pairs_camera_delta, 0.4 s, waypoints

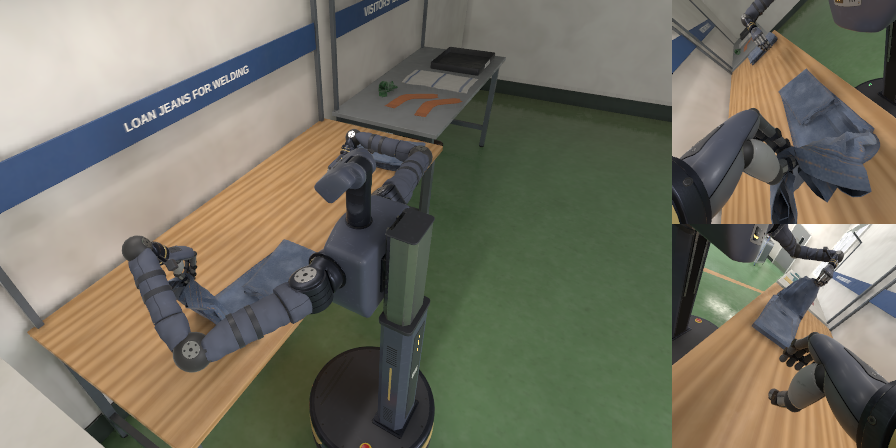R 16 -154 1802, -9 89 45, -53 34 -78, 46, tips 15 16 124, 21 77 125, 4 77 126, -12 78 122, -27 79 109. L -442 159 1299, 6 76 65, -53 57 -62, 3, tips 14 -29 123, 21 -46 124, 3 -47 125, -13 -47 122, -28 -49 110. Base. Camera 1184, -4 -77 -63

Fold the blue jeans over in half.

R: position x=+0 y=-1 z=+0 grip=-1 thumb thumb_x=+0 thumb_y=+0 thumb_z=+0 index index_x=+0 index_y=+0 index_z=+0 middle middle_x=+0 middle_y=+0 middle_z=-1 little little_x=+0 little_y=+0 little_z=+0 | L: position x=+27 y=-47 z=+19 rotation rx=-3.6 ry=-1.3 rz=+1.8 grip=-3 thumb thumb_x=+4 thumb_y=-33 thumb_z=-14 index index_x=-3 index_y=+18 index_z=-9 middle middle_x=+2 middle_y=+10 middle_z=-6 ring ring_x=+0 ring_y=+0 ring_z=+0 little little_x=+0 little_y=-1 little_z=+0 | base forward=+0 left=+0 turn_left=+0.0
